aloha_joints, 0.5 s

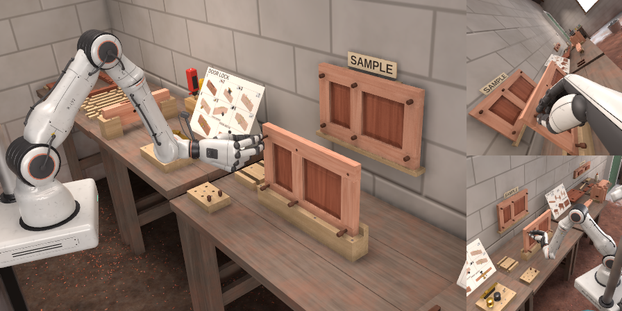R joints -27 41 121 70 -85 97, 727 162 277, 93 36 -13, 36 -93 0, 1, tips 21 56 176, 34 76 178, 9 80 178, -15 61 79, -31 60 72. Torso joints 560. Base. Camera 366 -1382 1044, 16 87 -46, 97 -23 -10
[-0.471, 0.714, 2.114, 1.228, -1.478, 1.694, 0.01, 0.021, 0.056, 0.176, 0.034, 0.076, 0.178, 0.009, 0.080, 0.178, -0.015, 0.061, 0.079, -0.031, 0.060, 0.072, 0.560, 0.000, 0.000, 0.000]

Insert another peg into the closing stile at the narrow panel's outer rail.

[-0.468, 0.727, 2.076, 1.222, -1.452, 1.665, 0.00, 0.020, 0.069, 0.172, 0.032, 0.070, 0.175, 0.008, 0.071, 0.173, -0.015, 0.061, 0.079, -0.030, 0.059, 0.072, 0.560, 0.000, 0.000, 0.000]
